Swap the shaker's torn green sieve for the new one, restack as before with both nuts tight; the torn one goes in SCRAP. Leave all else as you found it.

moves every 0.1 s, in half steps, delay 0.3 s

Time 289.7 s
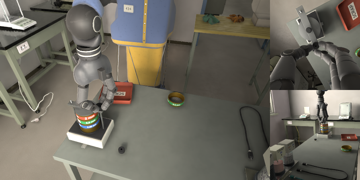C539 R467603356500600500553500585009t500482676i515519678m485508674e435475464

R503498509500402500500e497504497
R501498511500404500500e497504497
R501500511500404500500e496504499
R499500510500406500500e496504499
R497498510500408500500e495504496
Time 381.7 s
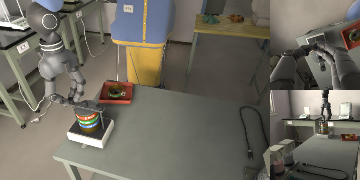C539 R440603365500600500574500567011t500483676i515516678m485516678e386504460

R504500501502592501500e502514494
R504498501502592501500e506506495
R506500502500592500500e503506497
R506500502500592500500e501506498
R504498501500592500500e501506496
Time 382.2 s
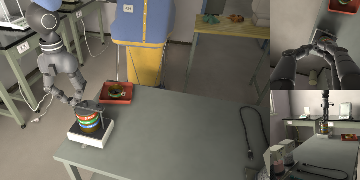C539 R439603365500600500599500484011t500483676i515516678m485516678e385508459

R504500501500592500500e501506496
R506500502500592500500e503504497
R506498502500590500500e503504497
R504500499500590500500e503506497
R504500499500592500500e504506495
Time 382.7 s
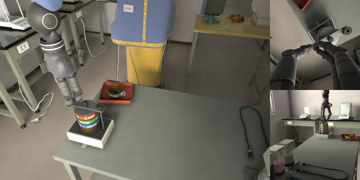C539 R440603366500600500550500414011t500482677i515516678m485516678e384508460

R506498500500592500500e504506495
R504500499500570500500t500507497i500496498m500495498e505502497
Rt500499500i500500501m500499500e506494500
R504498501t500499500i500502500m500502500e508488500
R504498501500494500500t500498500i500503500m500503500e510486503
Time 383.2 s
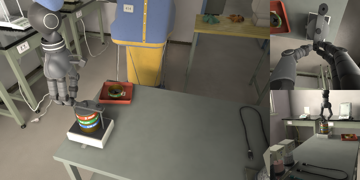C539 R441603366500600500468500405011t500482677i515515678m485516678e385508459

R502498501500488500500t500497500i500504500m500504500
R501496502500484500500t500492500i500509500m500508500
R502494501500474500500i500510500m500510500e499506498
R502494501498458499500t500495500i500506500m500506500
R501494502500438500500
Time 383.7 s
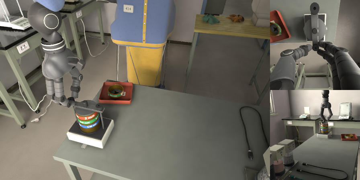C539 R440603366500600500466500406018t500478677i515519678m485519678e386504460

R501494502500418500500
R502494501498408499500e515476505
R499494502498404501500
R499492502499402502500
R500494500500402500500e520476504
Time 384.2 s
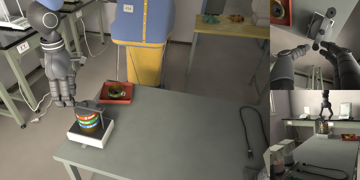C539 R440603366500600500522500402032t500472677i515526678m485526678e387500462

R501494498500402500500
R500494500500402500500
R502496501500400500500e524474505
R501498498498398499500
R502496499498398499500
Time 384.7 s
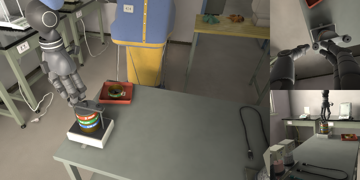C539 R440601365500600500592500460032t500472677i515526678m485526678e392492464

R502498501498398499500e530472505
R504496499498396501500
R504496499499396502500
R504496499500396500500
R504498501498396499500e536472507
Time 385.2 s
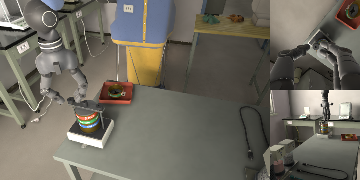C539 R440602365500600500584500554032t500472677i515526678m485526678e400483467

R504496501498396499500
R506496502498398499500
R506498502500398500500
R503498503500400500500e525490501
R503496503498404499500e505500497
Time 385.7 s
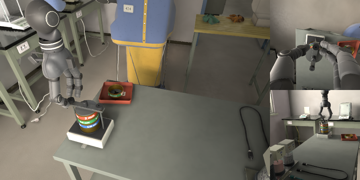C539 R440601364500600500500500600032t500472677i515526678m485526678e410474470

R501498502498406499500e497506495
R503500503498406499500e498508493
R505502504500406500500e500508494
R505500506500406500500e500508494
R503500505500406500500t500506499i500496500m500496500e500508494
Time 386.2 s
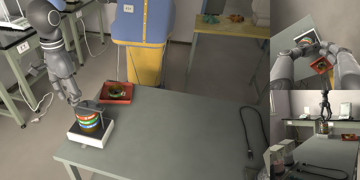C539 R441602365500600500419500559032t500472677i515526678m485526678e413472471

R501500504500406500500e498508493
R501500502500410500500t500505500i500496500m500496500e498508493
R503500503498422499500t500504500i500496500m500496500e499506496
R503500503500438500500t500504500i500496500m500496500e499508496
R501498502500460500500t500505500i500496500m500496500
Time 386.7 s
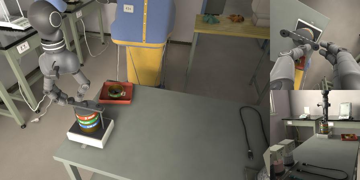C539 R441603365500600500404500473024t500477676i515523678m485523678e413472470

R502496501500478500500t500504500i500496500m500496500
Rt500499500i500496500m500496500e498508493
Ri500495500m500501500
Rt500501500i500499500m500499500
Rt500508497i500497498m500496498
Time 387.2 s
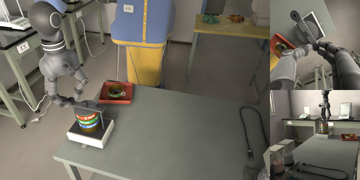C539 R441603366500600500424500435015t500481677i515518678m485519678e413472471

R503498503t500513495i500494497m500492497
Rt500512496m500492497
R502496501500504500500t500510497
R502496501500518500500e484520491
R502496501499540502500i500494498
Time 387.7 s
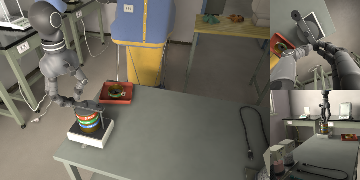C539 R441603366500600500424500435012t500483676i515517678m485518678e412472471

R502496501499570502500
R502496499500594500500t500510495i500493497m500491497
R501498498500604500500t500512495i500491497m500490497
R501498498500606500500t500513494m500489496
R502496499500606500500t500514494i500491497
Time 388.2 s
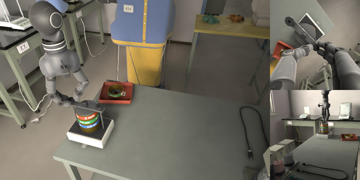C539 R441603365500600500404500471012t500483676i515517678m485518678e406477469

R502496501500606500500
R500498500502606501500
R500496500502606501500
R502496501500604500500e484536485
R502498501500600500500
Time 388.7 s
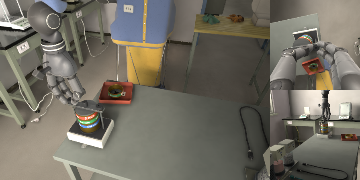C539 R441603365500600500425501566011t500483676i515516677m485517678e396488465

R501496502500600500500
R501496502502600501500
R501496502502598501500
R501496502500598500500e491528487
R501496502500596500500
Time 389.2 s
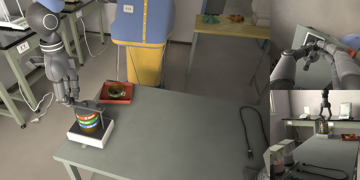C539 R440603365500600500514500599011t500483676i515516677m485517678e390497462

R503496503500596500500
R503498503500596500500
R504496501500596500500e495526490
R504496501500596500500
R504496501500594500500e499522489
